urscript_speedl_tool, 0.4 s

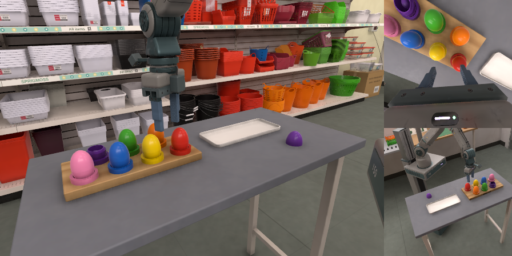R -67 188 538, -1 100 0, 46 0 89, 60. Base. Camera 304, -1 36 93, 100 4 0

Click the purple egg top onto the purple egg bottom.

speedl(in_tool([-0.168, 0.154, -0.004, 0.00, 0.00, 0.00]), a=5)
rq_move(116)
set_base([0.000, 0.000, 0.000])
